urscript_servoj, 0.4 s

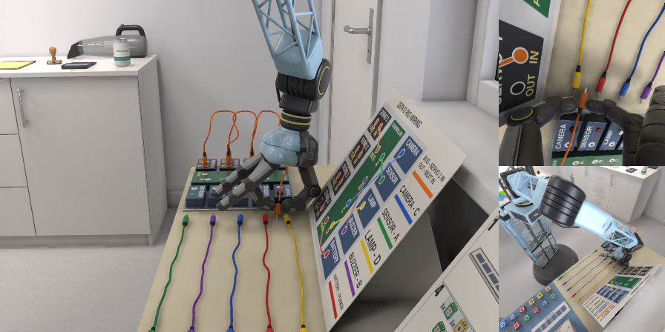R joints 23 77 43 88 121 -52 51, 716 77 13, -19 3 -98, -97 12 19, 12, tips 0 -19 158, 30 123 158, 0 17 160, -30 125 157. Torso joints 580. Base. Camera 339 -862 463, 30 89 -33, 95 -33 -2
servoj([0.4097, 1.3501, 0.7590, 1.5443, 2.1178, -0.8996, 0.8882])
rq_move(234)
set_thumb([0.000, -0.019, 0.158])
set_index([0.030, 0.123, 0.158])
set_middle([0.000, 0.017, 0.160])
set_ring([-0.030, 0.125, 0.157])
set_torso([0.580])
set_base([0.000, 0.000, 0.0000])

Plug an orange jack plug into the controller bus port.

servoj([0.4094, 1.3493, 0.7584, 1.5460, 2.1166, -0.8981, 0.8898])
rq_move(246)
set_thumb([0.000, -0.015, 0.158])
set_index([0.030, 0.124, 0.157])
set_middle([0.000, 0.013, 0.160])
set_ring([-0.030, 0.124, 0.157])
set_base([0.000, 0.000, -0.0001])
